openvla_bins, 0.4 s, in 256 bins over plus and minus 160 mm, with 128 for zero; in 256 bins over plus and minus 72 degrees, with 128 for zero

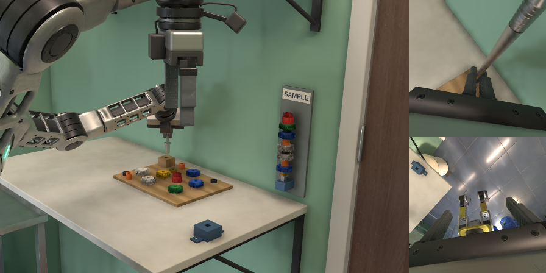R -40 -43 800, -3 96 27, 24 27 -93, 110. L -119 -9 1660, -1 49 87, 100 2 0, 7. Base. Camera 1402, 3 -96 -27

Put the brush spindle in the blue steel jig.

128 128 128 128 128 128 255 146 143 73 127 155 136 0 128 128 128
